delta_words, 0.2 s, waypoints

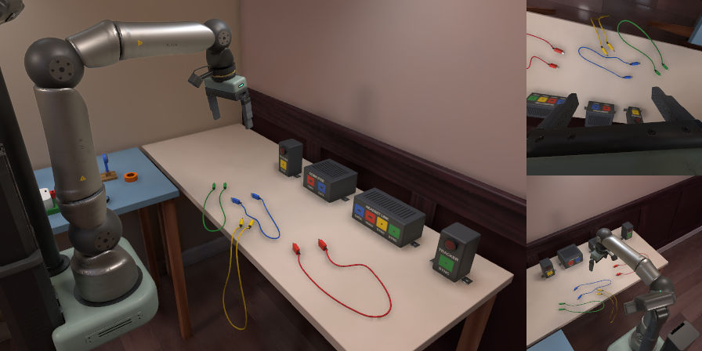R -88 354 1008, 12 98 14, -77 0 64, 110. Camera 698, 0 46 89, 100 1 0

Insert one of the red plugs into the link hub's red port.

R right 4 near 2 tipaway 2 cw 8 tipright 1
